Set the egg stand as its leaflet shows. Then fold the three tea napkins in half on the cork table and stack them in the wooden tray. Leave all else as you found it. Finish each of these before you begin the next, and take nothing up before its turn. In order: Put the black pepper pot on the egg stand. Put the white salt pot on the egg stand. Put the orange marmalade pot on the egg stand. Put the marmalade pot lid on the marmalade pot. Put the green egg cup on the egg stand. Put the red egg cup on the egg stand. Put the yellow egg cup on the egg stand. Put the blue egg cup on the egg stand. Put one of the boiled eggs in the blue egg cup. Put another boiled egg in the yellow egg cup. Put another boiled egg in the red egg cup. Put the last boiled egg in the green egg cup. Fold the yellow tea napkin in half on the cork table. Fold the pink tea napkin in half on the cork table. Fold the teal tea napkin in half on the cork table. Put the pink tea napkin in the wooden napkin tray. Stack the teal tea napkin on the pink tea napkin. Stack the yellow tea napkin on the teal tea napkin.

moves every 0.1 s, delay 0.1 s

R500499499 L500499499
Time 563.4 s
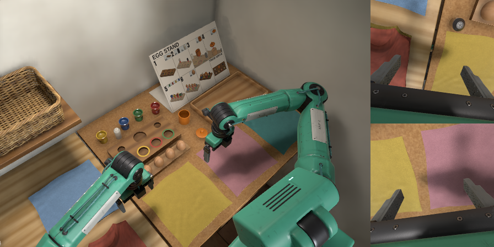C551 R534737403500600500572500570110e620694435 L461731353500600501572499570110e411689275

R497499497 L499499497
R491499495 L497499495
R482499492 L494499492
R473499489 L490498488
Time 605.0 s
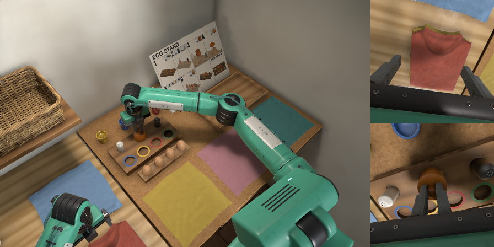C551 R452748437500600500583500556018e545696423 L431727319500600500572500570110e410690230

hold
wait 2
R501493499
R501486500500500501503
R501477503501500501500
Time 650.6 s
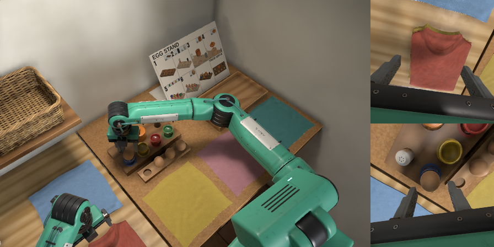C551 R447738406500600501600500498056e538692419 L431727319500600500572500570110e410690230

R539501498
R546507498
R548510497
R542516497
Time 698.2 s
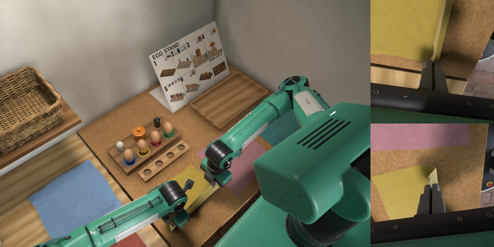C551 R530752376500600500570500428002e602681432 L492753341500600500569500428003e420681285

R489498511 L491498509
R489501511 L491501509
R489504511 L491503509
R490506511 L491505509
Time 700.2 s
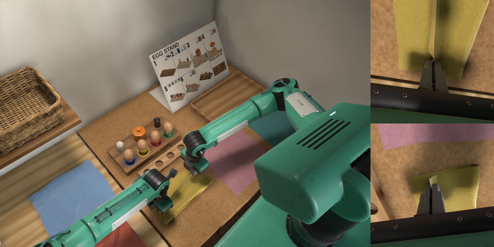C551 R512765395500600500570500428002e593684431 L478764356500600500569499428003e422683287

hold
hold
R498498501500500500514 L497501500500499500513e500497502
R496498503500500500528 L495500503500499500527
R495498505 L494499505
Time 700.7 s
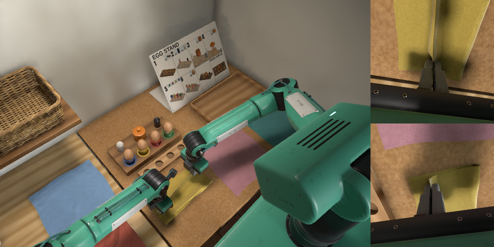C551 R512765395500600500570500428010e593684431 L478764357501600500570499428013e422683287

R495498505500500500514 L495498505501500500514
R495497505 L495498505
R495498504 L495498505
R497499503
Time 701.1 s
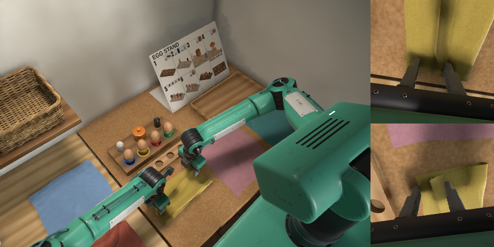C551 R509765397500600500570500428044e592683431 L475764359501600500570500428044e422682288

hold
hold
hold
R500501499 L500501500
R499502500 L498503501500500500497
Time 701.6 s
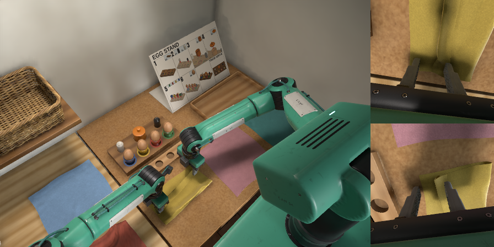C551 R508765398500600500570500428044e591683431 L475764360501600500570500428044e422682288

R498503501 L497504503
R497502502500500500495 L496502504500500500497
R497501503 L495500505
R496500504500500500493 L494499505500500500497
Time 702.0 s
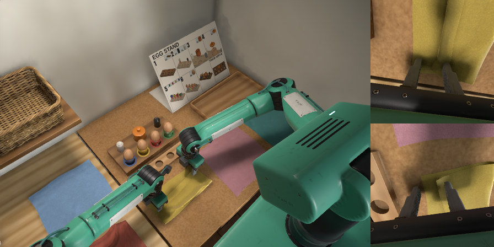C551 R508766399500600500570500428043e591684431 L473765361501600500570500428038e422682288

R495499504 L494500505
R495499504501500500496 L495500505500500500496
R496499505 L494499506
R496499505500500500496 L494499506500500501497
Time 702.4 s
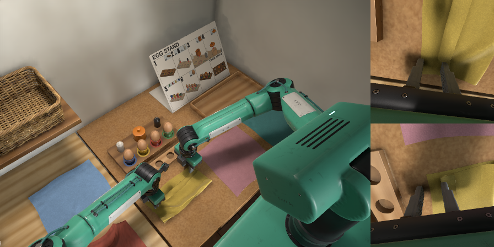C551 R505766401501600500570500428032e589684431 L471765364501600500570499428031e422682289

R496499504 L494499506
R496499504500500500497 L494499505500500500496
R496499504 L494499505
R495499504500500500497 L495499505
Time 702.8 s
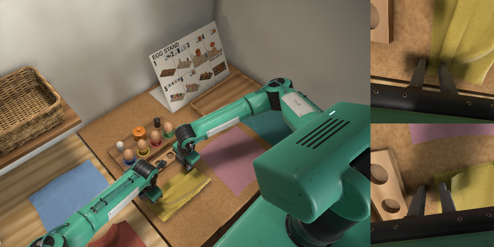C551 R503766404501600500570500428025e588683431 L468765367501600499570499428024e423682291

R496499503 L495499505
R497499503 L495499505
R498499501
L500499500501500500497
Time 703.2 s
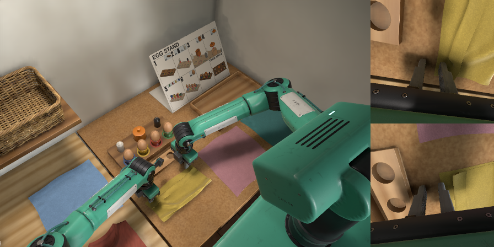C551 R502766405501600500570499428022e587683431 L466765369501600499570499428024e423682291

hold
L500500499
hold
hold
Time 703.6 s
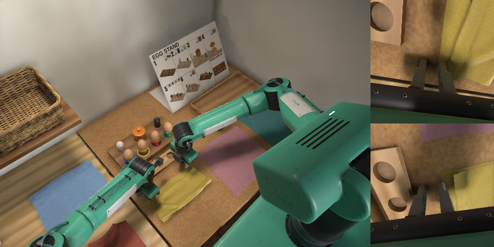C551 R502766405501600500570499428022e587683431 L465765369501600500570500428021e423682291

hold
R501494499 L501494498
R502487498 L502488497
R505480494 L504481495
R510478489500500500504 L508478491500500501504e495488499
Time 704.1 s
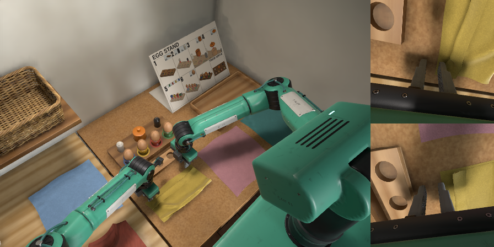C551 R502764405501600500570500428022e587682431 L466763369501600500570500428021e423681291

R517484482 L514483484e496491498
R523493476500500500505 L521492478499500500504e497498495
R527499471 L525498474e498504493
R528501470 L526500472e499505494
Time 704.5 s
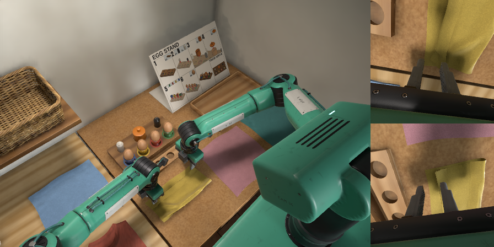C551 R508758398500600500570500428029e592680432 L471757363500600500570500428029e421678289

R526501472 L524501474
R523502476500500500503 L521502478500500500503
R517506482 L516506483
R513510486 L511509487
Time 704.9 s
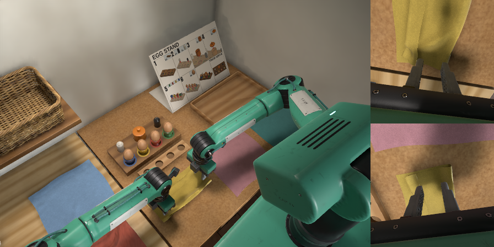C551 R519758387500600500570500428032e598682432 L481757353500600500570500428032e421680287

R508509491 L507509492
R505507495 L504507495
R502504497 L502504497
hold
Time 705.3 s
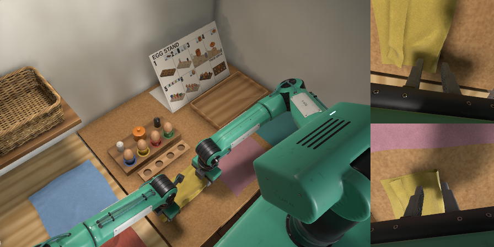C551 R523762384500600500570500429032e600684431 L485761350500600500570500428032e421683286

hold
hold
R500502500e496498501 L500502499
R500505500 L500505500
R500507500 L500507500
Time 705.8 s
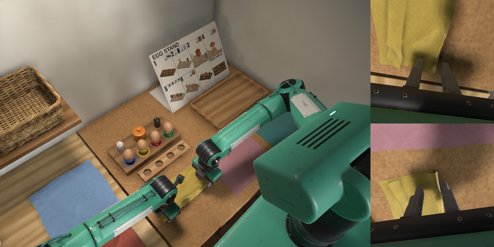C551 R523763383500600500570500428032e599684431 L485762349500600500570500428032e422683286

R500507499 L500507500
R500506499 L500507499
R500505499 L500506499
R500503499
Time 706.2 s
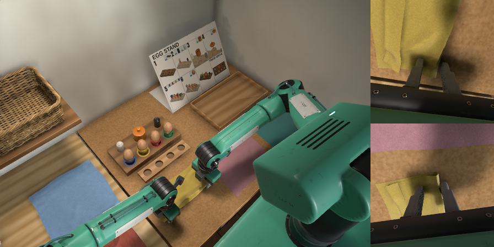C551 R523766384500600500570500429032e599685430 L485765350500600500570500428032e422685286

hold
hold
R500499500500500500496 L501501499500500500496
hold
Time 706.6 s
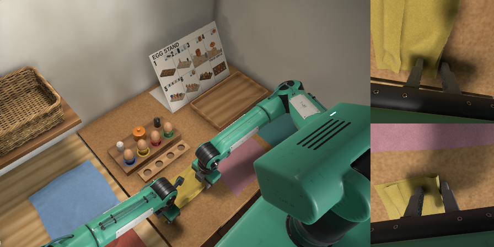C551 R523767384500600500570500429032e599686430 L485766350500600500570500428032e422685286

hold
R500499499
R500499499500500500494 L501501499500500499496
hold
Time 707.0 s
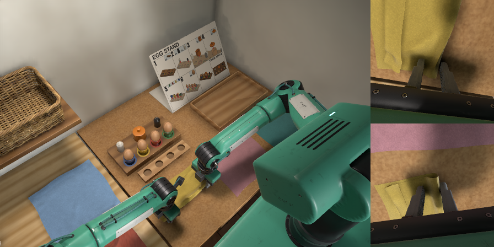C551 R523767384500600500570500429028e599686430 L485766350499600500570500428028e422685286

R499500500 L501501498500500499497
hold
hold
R500499499501500500497 L501501499500500500497
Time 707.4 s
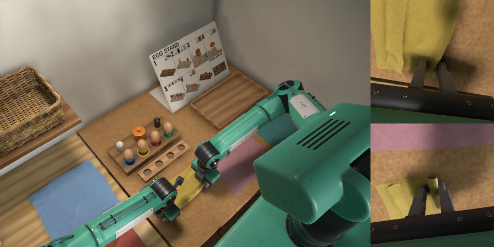C551 R523767384500600500570500428022e599686430 L485766350500600500570500428022e422685286

hold
R500499499500500500500
hold
R500500500500500500495 L501501498499501499494
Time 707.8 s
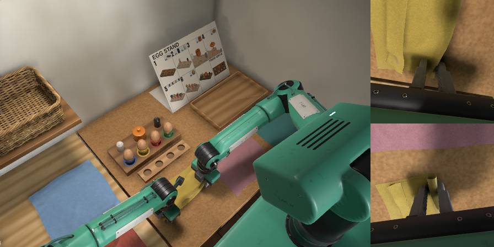C551 R522767384500600500570500429019e598686430 L485766350500600500570501429020e422685286

hold
L500501499500500500500
hold
R500499500500500500497 L500501499500500500496
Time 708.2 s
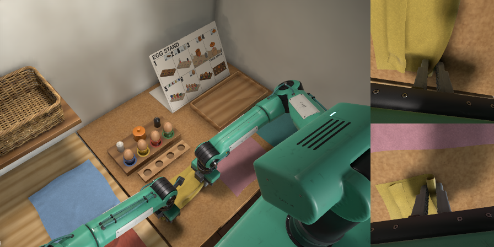C551 R522767384500600500570500429015e598686430 L485766350500600500570500428015e422685286

hold
hold
hold
R500500499500500500497 L500501499500500500495
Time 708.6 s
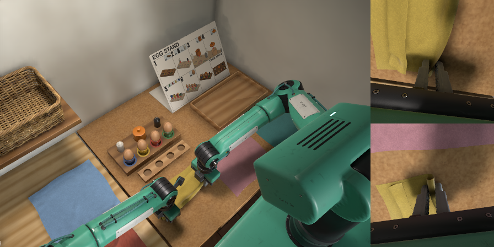C551 R522767384500600500570500428012e599686430 L485766350500600500569500428013e422685286

R499500500500500500497
L499502500
hold
R500499499500500500497
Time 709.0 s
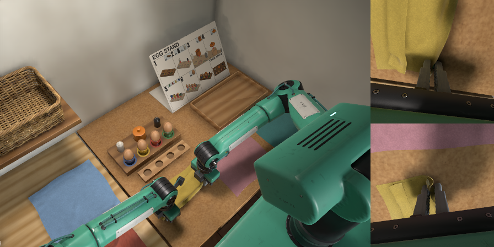C551 R522767384500600500570500428011e598686430 L485766350500600500569500428008e422685286

R500499499500500500495
R500500500
hold
R500500500
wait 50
R499497500 L499499500
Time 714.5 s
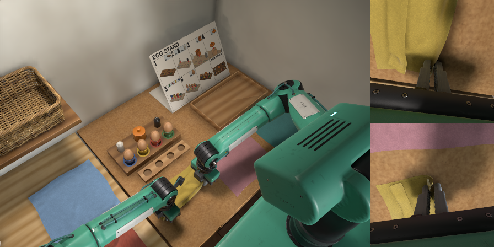C551 R522767384500600500570500428009e598686430 L485766350500600500569500428008e422685286

R499493500 L498496501
R499491501 L498493501
R499490501 L498491500500499500495
R497488502 L497488502
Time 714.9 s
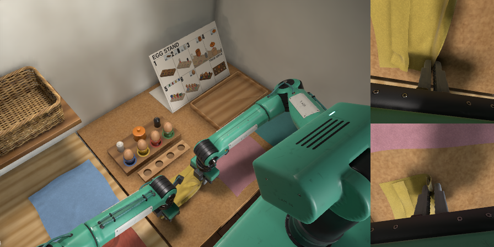C551 R521764385500600500570500428009e598685431 L484764350500600500569500428004e422684286

R495486504 L495485504e497489502
R493483508 L493483507e496486503
R491482510 L491482509
R490482510 L490481510
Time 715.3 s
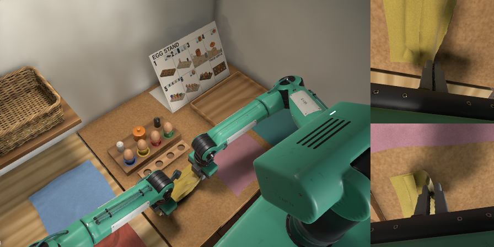C551 R519758388500600500570500428009e598682432 L482758353500600500570500428002e421680287

R489482510 L490481510
R489482511 L490483510
R488483511 L489483512
R488485512 L488485513
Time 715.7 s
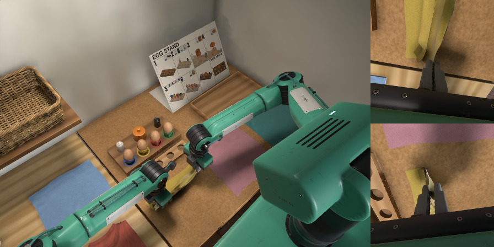C551 R514751393500600500570500428009e596678433 L477750357500600500570499428002e419676288

R487487514 L487487513
R486488515 L486489514
R485489515 L486491515
R485491514 L486492515
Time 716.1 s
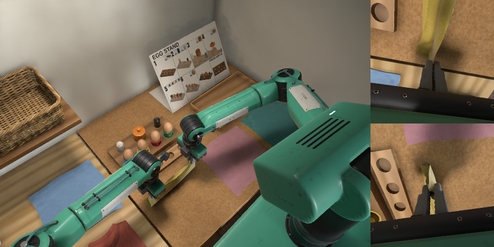C551 R507746400501600500570499428009e592675434 L471745364500600499570499428002e419672289

R485491515 L485491515
R486490514 L486490513
R488489512 L488489511
R493487507 L493487507e499489504
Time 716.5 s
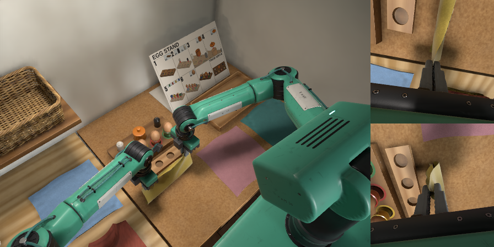C551 R502742405501600500570499428009e589673434 L465741370500600499570499428002e419670291

R498484503 L498484502e499490503
R501484499 L501484499e498492500
R503485497 L503486497
R503487497 L502488497
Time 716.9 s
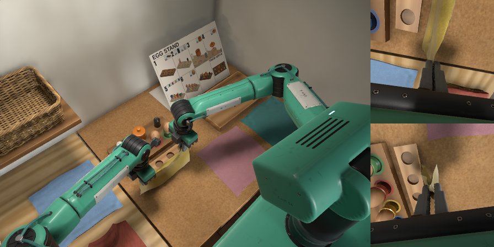C551 R501737406500600500570500428009e589671435 L464736371500600500570500428002e418666291

R502489497 L501490497
L501494498
hold
R500499499
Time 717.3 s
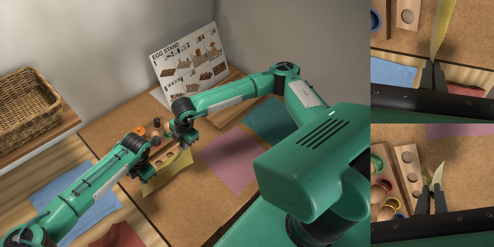C551 R501733406500600500570500428009e589669435 L465732370500600500570500428002e418664291

hold
hold
hold
hold
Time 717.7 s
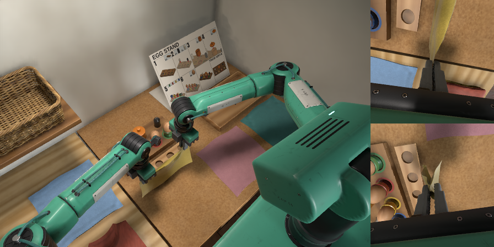C551 R501733406500600500570500428009e589669435 L465732370500600500570499428002e418664291

hold
hold
hold
hold
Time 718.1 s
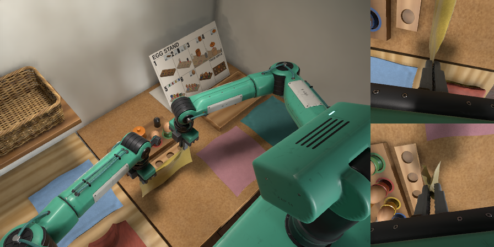C551 R501733406500600500570500428009e589669435 L465732370500600500570499428002e418664291

hold
hold
hold
R501498499 L500498498
R503493498 L501493497
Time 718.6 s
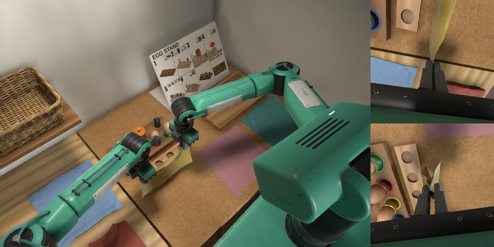C551 R501733406500600500570500428009e589669435 L465732370500600500570499428002e418664291

R505487496 L503487495
R508484491 L507484491
R515484483e507492502 L515484482
R539486458e519494502 L539485458
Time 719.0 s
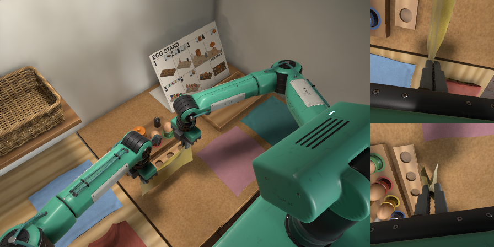C551 R504728403500600500570500428009e590667436 L467728368500600500570500428002e417663290

R554489443e525498501 L554488443
R517500482e506501500 L517499482
R472508529 L472508529
R490504509 L490505509
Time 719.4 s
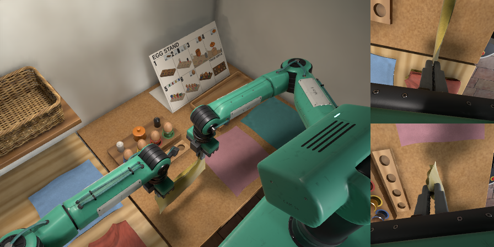C551 R515726393500600501570501428009e597666436 L478724357499600500570501428002e416662288

R532495465 L531495465e498500496
R514495485 L514495485e499497499
R472503531 L471503530e502499505
R485505515 L485505514e501503501
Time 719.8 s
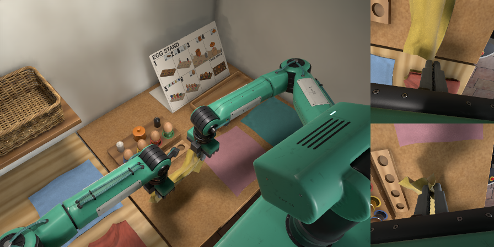C551 R515726392500600501570501428009e597666436 L479725356500600500570500428002e416662288

R525499472 L525499471e499504496
R523495476 L522495475e498500496
R492498509 L491498509e500499501
R473505528 L473505528e501500503
